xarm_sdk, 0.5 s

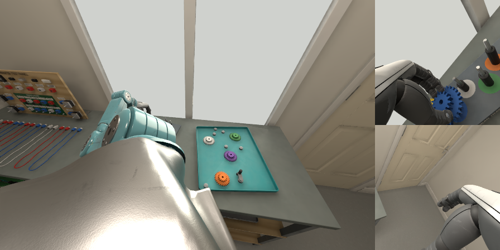R 459 -111 506, 0 0 -100, 100 0 0, 96, tips 15 -12 123, 21 106 124, 4 106 125. L 41 771 76, 0 1 -100, -62 -78 0, 33, tips 15 -23 124, 24 -71 125, 6 -71 125. Base. Head 71 42. Camera 93 79 577, 24 71 -66, 95 -32 0
right.set_servo_cartesian([459.2, -111.1, 505.6, -179.9, 0.0, 90.0])
right.set_gripper_position(850)
right.move_thumb(15.0, -12.0, 123.1)
right.move_index(21.2, 105.6, 124.3)
right.move_middle(4.0, 106.3, 125.3)
left.set_servo_cartesian([41.5, 770.9, 76.1, -179.7, 0.2, -38.5])
left.set_gripper_position(294)
left.move_thumb(15.3, -23.0, 124.2)
left.move_index(23.7, -71.3, 125.2)
left.move_middle(6.1, -71.2, 125.5)
base.move(0.0, 0.0, 0.0)
head.move(71.2, 41.6)

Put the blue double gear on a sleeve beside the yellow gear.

left.set_servo_cartesian([41.9, 770.6, 65.2, -180.3, -0.5, -38.7])
left.set_gripper_position(161)
left.move_thumb(16.1, -34.4, 122.0)
left.move_index(23.1, -65.5, 124.1)
left.move_middle(6.0, -66.1, 124.2)
base.move(0.0, -0.1, 0.0)
